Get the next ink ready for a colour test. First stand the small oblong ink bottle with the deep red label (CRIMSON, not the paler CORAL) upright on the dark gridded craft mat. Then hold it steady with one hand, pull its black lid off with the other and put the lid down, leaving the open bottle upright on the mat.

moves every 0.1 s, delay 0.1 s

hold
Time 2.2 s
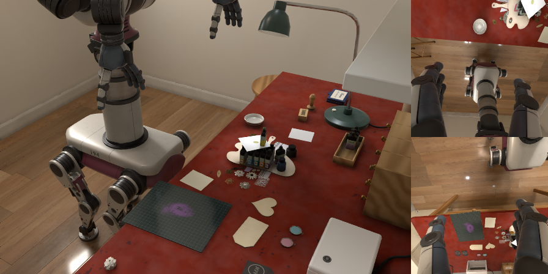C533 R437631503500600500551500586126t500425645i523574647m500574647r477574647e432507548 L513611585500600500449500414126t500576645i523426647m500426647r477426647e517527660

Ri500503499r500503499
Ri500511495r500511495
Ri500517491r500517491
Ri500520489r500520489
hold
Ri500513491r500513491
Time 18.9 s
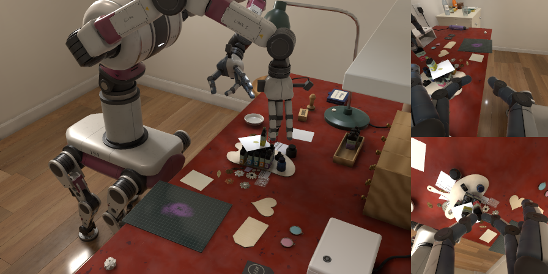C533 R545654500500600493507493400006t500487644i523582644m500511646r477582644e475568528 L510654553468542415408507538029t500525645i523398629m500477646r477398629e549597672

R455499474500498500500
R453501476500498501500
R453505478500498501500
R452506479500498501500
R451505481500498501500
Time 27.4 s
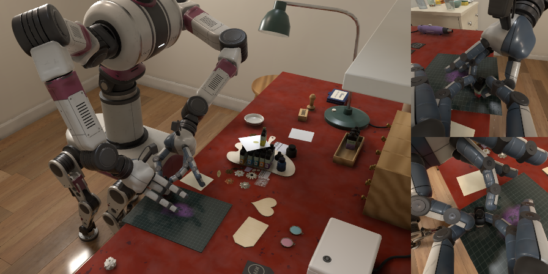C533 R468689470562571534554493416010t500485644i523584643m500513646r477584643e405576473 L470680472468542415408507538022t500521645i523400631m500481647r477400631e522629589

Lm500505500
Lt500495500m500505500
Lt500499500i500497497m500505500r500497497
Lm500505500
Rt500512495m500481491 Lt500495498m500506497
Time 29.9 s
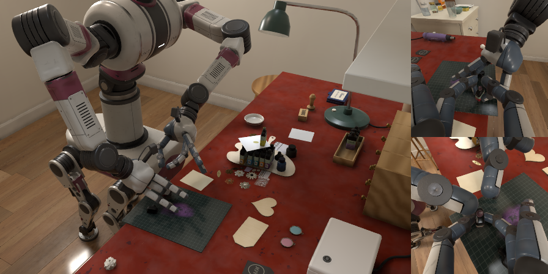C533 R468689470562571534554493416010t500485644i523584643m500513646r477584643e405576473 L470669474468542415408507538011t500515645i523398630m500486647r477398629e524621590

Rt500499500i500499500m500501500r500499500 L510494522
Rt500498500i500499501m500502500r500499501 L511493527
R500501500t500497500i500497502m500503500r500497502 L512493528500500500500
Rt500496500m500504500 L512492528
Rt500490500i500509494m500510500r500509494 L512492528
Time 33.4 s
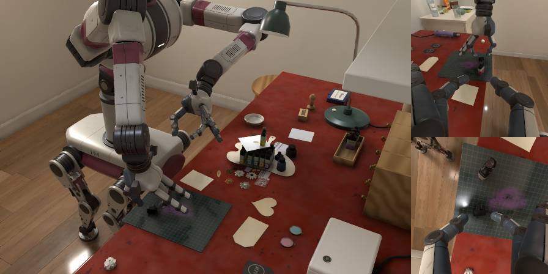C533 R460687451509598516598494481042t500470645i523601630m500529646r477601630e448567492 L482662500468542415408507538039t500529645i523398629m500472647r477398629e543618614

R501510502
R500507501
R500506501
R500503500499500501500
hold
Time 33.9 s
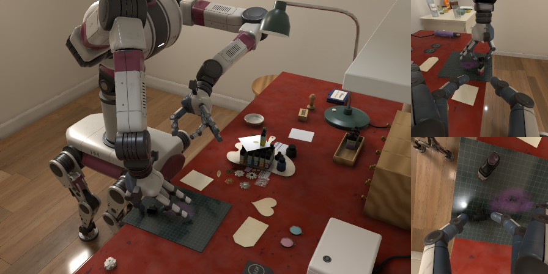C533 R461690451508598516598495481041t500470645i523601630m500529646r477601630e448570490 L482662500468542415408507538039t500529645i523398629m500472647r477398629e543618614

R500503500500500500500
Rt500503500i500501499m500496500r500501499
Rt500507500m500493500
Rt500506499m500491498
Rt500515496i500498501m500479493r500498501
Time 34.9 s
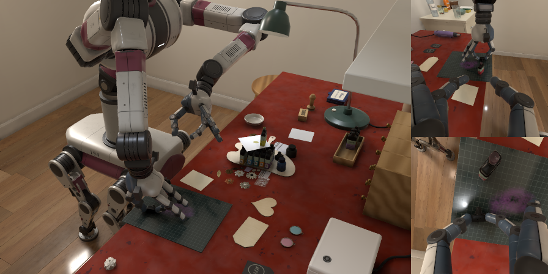C533 R460691451508598516598495481023t500477643i523590639m500518644r477592637e449570490 L482662500468542415408507538039t500529645i523398629m500472647r477398629e543618614

R500492499t500522492r500493504e500496503
R499487498t500521492i500498501m500470485r500493504e499492505
R499482496i500499501m500470486r500493504e498491506
R499481495r500493504e498491506
R499482494t500520492i500498501m500471486e499492506
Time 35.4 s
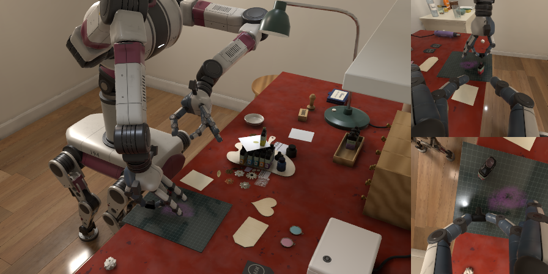C533 R460685450508598515598495481023t500478643i523589640m500518644r477583643e449567492 L482662500468542415408507538039t500529645i523398629m500472647r477398629e543618614

R499487496i500499501e498494504
R499494499e499498501
Rt500519493i500498501m500472487
Ri500499500
hold
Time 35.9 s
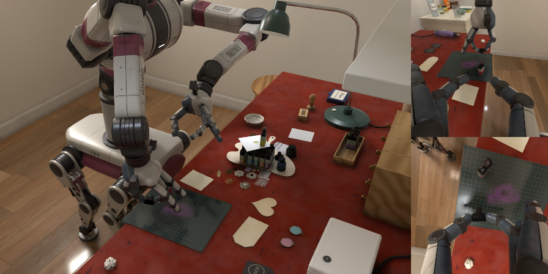C533 R460680449508598516598495481023t500478643i523587641m500518644r477579645e448565494 L482662500468542415408507538039t500529645i523398629m500472647r477398629e543618614

R500501498i500498501
R500502492t500518493i500496502
R498501484
R496503472
R495506461i500497501m500473488
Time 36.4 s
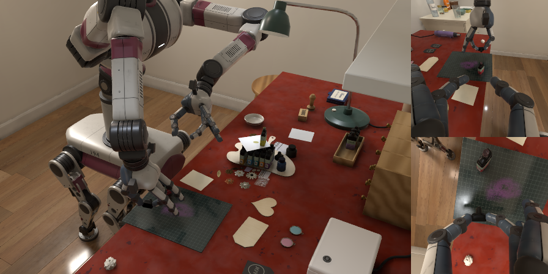C533 R459680444508598516598495481023t500478644i523583643m500518644r477579645e448567492 L482662500468542415408507538039t500529645i523398629m500472647r477398629e543618614

R495509458
R496512462i500497501
R497516471i500497501
R498519480
R498518487
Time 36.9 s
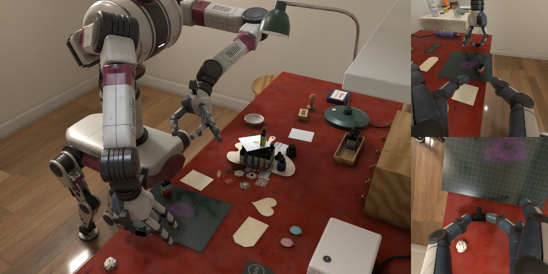C533 R457687425508598516598495481023t500478644i523579644m500518645r477579645e444581481 L482662500468542415408507538039t500529645i523398629m500472647r477398629e543618614

R499514493e501514495
R500509498e503508498
R501505500t500513496m500480492
Rt500505499m500493498
Rt500499500m500501500
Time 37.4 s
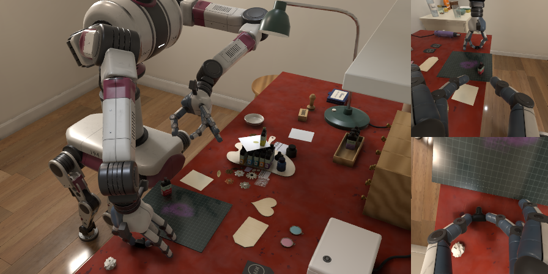C533 R457692423508598516598495481023t500478644i523578645m500519645r477579645e444588478 L482662500468542415408507538039t500529645i523398629m500472647r477398629e543618614

R500502500t500498500m500502500
Rt500496500m500502500
Rt500496500m500502500
hold
Rt500495501
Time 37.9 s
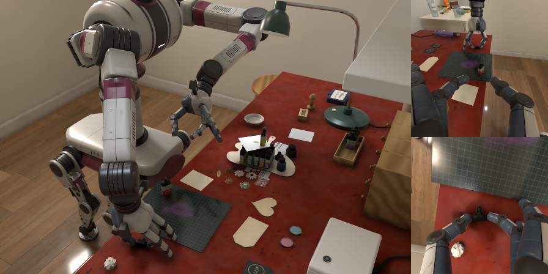C533 R457692423508598516598495481028t500476643i523578645m500522645r477579645e445588478 L482662500468542415408507538039t500529645i523398629m500472647r477398629e543618614

Rt500495501
Rt500494501
Rt500491502i500503499m500504500r500503499
R499498500t500488502i500512494m500506501r500513493
R499493499t500487502i500514492m500506501r500514492
R498483498i500514492m500505501r500511493
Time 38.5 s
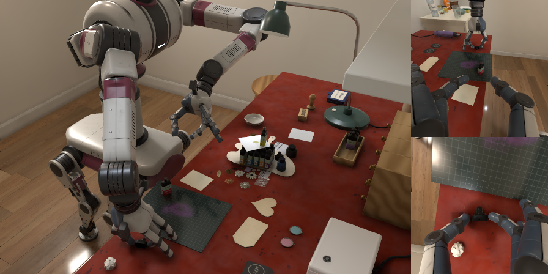C533 R457692422508598516598495481037t500471644i523581644m500525646r477583643e444588478 L482662500468542415408507538039t500529645i523398629m500472647r477398629e543618614

R496472497t500499500i500513491r500512491
R493463497t500503500i500510492r500510492
R492460497t500504500i500508494r500507494
R493467497m500501500r500504496
R495478497t500502500
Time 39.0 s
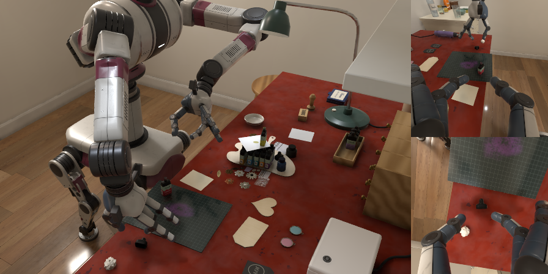C533 R454676421508598515598495481047t500465645i523599632m500530646r477600632e441578480 L482662500468542415408507538039t500529645i523398629m500472647r477398629e543618614

R497489498r500502498
hold
Rr500501499
hold
hold
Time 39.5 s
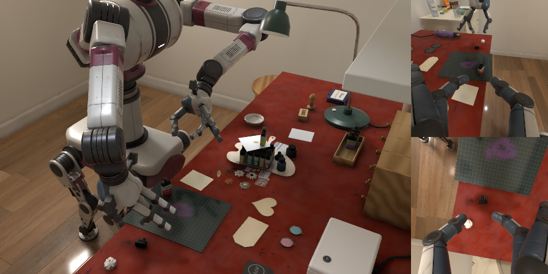C533 R453670420508598515598495481046t500467645i523602629m500531646r477602629e440575481 L482662500468542415408507538039t500529645i523398629m500472647r477398629e543618614

hold
hold
hold
hold
hold
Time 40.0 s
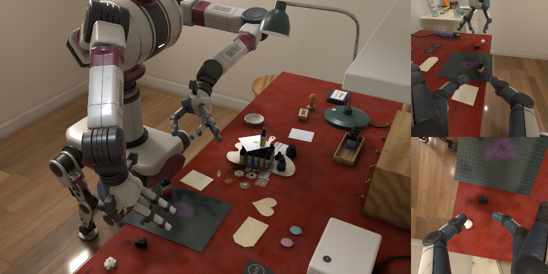C533 R453670420508598516598495481046t500467645i523602629m500531646r477602629e440576481 L482662500468542415408507538039t500529645i523398629m500472647r477398629e543618614

done
